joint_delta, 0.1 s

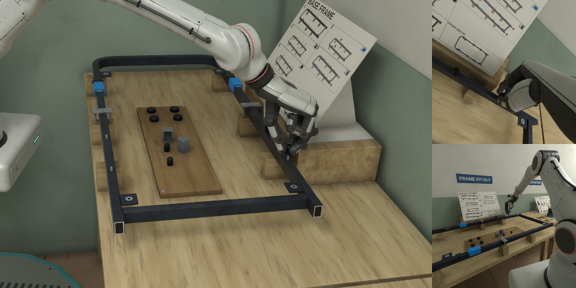R joints 10 38 74 19 40 -55, 831 -52 130, 5 3 -100, 96 26 6, 2, tips 20 55 176, 34 79 178, 8 78 177, -14 61 79, -31 59 72. Torso joints 430. Base. Camera 671 -1317 764, 0 89 -45, 100 3 6

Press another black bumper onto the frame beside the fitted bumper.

R500502508511491493498t502514496i498492497m500494497r499501500l501500501 B500500500
